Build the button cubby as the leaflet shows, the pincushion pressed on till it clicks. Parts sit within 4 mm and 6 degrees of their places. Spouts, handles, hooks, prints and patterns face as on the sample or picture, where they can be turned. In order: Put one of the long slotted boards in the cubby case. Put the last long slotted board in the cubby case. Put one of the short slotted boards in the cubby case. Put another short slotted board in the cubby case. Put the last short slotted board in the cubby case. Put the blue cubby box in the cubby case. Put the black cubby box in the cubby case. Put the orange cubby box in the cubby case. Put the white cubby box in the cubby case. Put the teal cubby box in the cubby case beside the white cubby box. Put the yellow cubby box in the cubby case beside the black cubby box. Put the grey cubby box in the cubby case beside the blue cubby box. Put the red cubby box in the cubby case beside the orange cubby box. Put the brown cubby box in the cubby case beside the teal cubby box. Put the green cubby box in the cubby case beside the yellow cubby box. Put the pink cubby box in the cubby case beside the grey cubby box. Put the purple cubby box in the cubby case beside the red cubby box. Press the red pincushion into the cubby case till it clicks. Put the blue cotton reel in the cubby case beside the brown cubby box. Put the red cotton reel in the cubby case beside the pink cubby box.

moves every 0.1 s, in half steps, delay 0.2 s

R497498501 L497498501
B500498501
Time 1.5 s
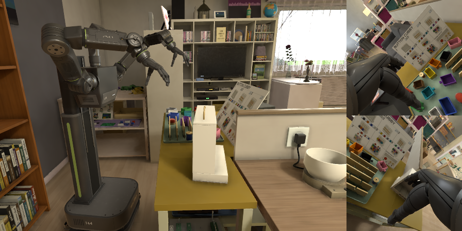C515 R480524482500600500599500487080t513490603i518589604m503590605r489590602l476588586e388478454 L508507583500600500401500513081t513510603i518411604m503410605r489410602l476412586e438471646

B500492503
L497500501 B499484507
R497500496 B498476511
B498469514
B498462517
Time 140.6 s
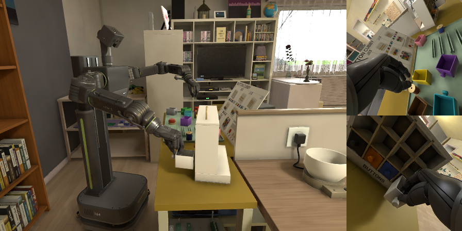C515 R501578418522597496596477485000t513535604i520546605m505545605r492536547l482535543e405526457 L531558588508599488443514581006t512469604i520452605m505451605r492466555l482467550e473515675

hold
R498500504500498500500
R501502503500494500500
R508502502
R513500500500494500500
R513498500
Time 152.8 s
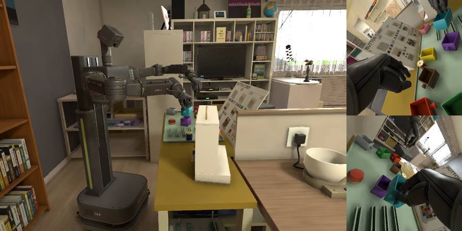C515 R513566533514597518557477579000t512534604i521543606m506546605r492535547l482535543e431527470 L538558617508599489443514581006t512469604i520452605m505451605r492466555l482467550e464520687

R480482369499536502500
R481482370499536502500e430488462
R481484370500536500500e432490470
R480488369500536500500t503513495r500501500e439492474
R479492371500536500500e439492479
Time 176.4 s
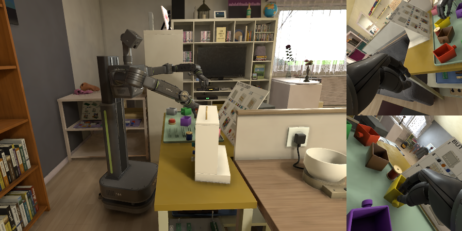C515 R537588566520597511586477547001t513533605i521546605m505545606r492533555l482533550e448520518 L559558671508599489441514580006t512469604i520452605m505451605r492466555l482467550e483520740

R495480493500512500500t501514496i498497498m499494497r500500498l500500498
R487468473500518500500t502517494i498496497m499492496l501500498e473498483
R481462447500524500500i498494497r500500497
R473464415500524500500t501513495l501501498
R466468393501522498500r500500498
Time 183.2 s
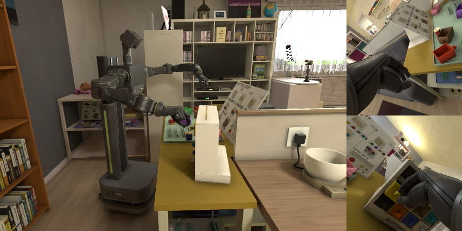C515 R511567460555583491582445486007t513530605i520549605m505549606r492534552l482533548e406532506 L559558671508599489441514580006t512469604i520452605m505451605r492466555l482467550e484521740

R534508496501500507500l500500501
R529502497l500500501
R521498500r500500501
R511498501
hold
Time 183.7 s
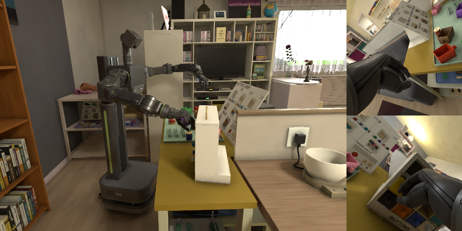C515 R516570459550586492585450486006t513530605i520549605m505549606r492534555l482533550e413534506 L559558671508599489441514580006t512469604i520452605m505451605r492466555l482467550e484521740

hold
hold
R490492506500498500500t500497500i500503500m500502500
R483488514499494502500t500495500i500506500m500506500
R475486539497486501500t500495500
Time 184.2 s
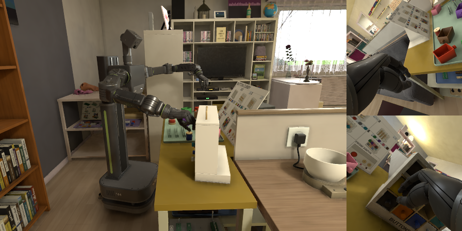C515 R517570459550586492585450486006t513530605i520549605m505549606r492534555l482533550e415535506 L559558671508599489441514580006t512469604i520452605m505451605r492466555l482467550e484521740

R472488564496474503500
R473496597495460504500m500501500
R479502620494450503500
R483508634493442505500
R484510639493440505500
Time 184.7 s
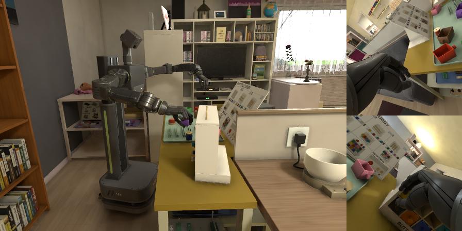C515 R513568472549587498587451503017t513525604i520555605m505555606r492534555l482533550e408532506 L559558671508599489441514580006t512469604i520452605m505451605r492466555l482467550e484521740

R484512639493440505500
R484510639493440505500
R485512642493440505500
R485510642494438506500e521504500
R485510642494438506500
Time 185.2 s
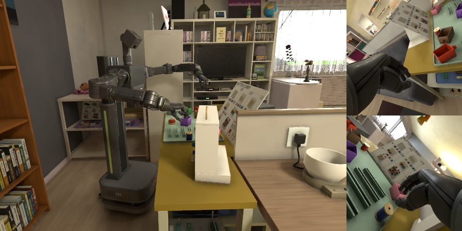C515 R509571505542590514577457547017t513525605i520555605m505555606r492534555l482533550e403532506 L559558671508599489441514580006t512469604i520452605m505451605r492466555l482467550e484521740

R486510640493440505500
R486512640493440505500
R486512640493440505500
R486510640494440506500
R485510642493440505500e573518512
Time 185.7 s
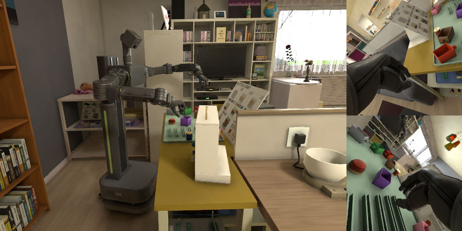C515 R506574537529592525550463578017t513525605i520555605m505555606r492534555l482533550e411534506 L559558671508599489441514580006t512469604i520452605m505451605r492466555l482467550e484521740

R487510643493440505500
R486510640493440505500
R486510640493442505500
R486512640493442505500
R486512640493442505500e610522552
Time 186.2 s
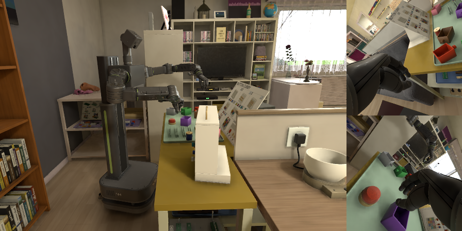C515 R503577568513595529511470595017t513525605i520555605m505555606r492534555l482533550e428539510 L559558671508599489441514580006t512469604i520452605m505451605r492466555l482467550e484521740

R487510638493442505500e615518564
R486510640493442505500e616514576
R486510640493442505500e616504588
R486510636493444505500e614480596
R486510627494448503500e605466600
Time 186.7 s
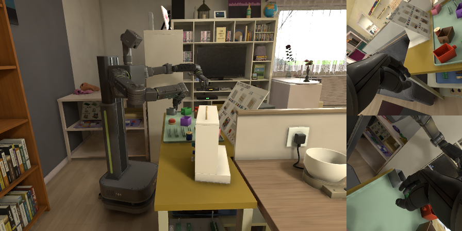C515 R501580596497597526474475593017t513525605i520555605m505555606r492534555l482533550e448542520 L559558671508599489441514580006t512469604i520452605m505451605r492466555l482467550e484520740

R487508600495458502500e581466587
R490506569496472503500e558472570
R494502536497484501500
R497500514500494500500
hold
